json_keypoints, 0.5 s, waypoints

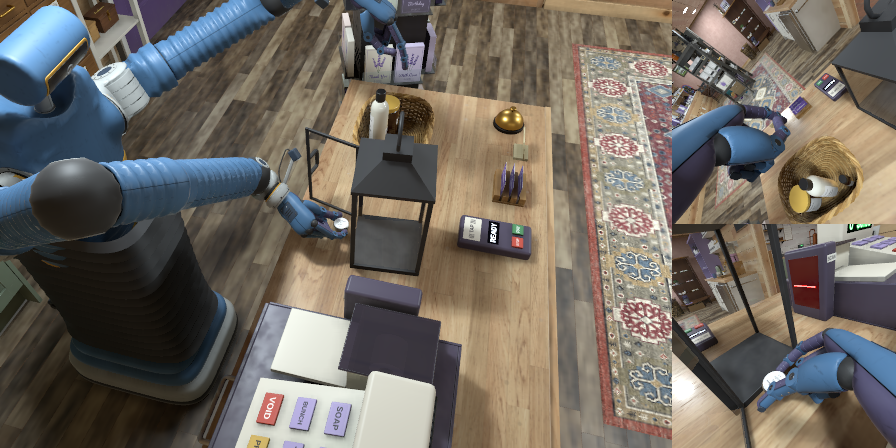R 734 16 45, 69 42 -59, 50 -87 -3, 24, tips 16 13 145, 15 68 142, 6 37 70, -9 34 60. L 745 284 332, 0 0 -100, -100 0 0, 0, tips 34 -90 107, 30 -118 142, 6 -31 68, -9 -28 61. Camera 924 -746 970, -16 63 -76, 97 25 0
{"right": {"points": [651.4, -34.1, 115.8, 723.2, 35.1, 45.6, 745.0, -2.8, 44.2], "thumb": [15.7, 13.4, 144.7], "index": [15.1, 67.7, 142.0], "middle": [6.5, 36.6, 70.0], "ring": [-8.6, 34.0, 59.8]}, "left": {"points": [745.7, 284.5, 451.9, 735.4, 284.4, 331.9, 755.4, 284.4, 331.9], "thumb": [34.5, -90.0, 106.7], "index": [29.7, -118.4, 141.8], "middle": [5.6, -30.5, 67.5], "ring": [-8.9, -28.5, 61.1]}}

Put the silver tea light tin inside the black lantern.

{"right": {"points": [670.0, -33.7, 113.8, 745.0, 30.4, 43.9, 759.7, 5.5, 42.8], "thumb": [16.8, 18.4, 145.7], "index": [15.7, 61.0, 141.2], "middle": [6.6, 36.5, 68.5], "ring": [-8.6, 35.0, 59.8]}, "left": {"points": [745.5, 284.3, 451.9, 735.3, 284.4, 331.9, 755.3, 284.4, 331.9], "thumb": [34.4, -89.8, 106.9], "index": [29.8, -118.2, 141.9], "middle": [5.8, -30.2, 68.3], "ring": [-9.0, -28.4, 61.8]}}
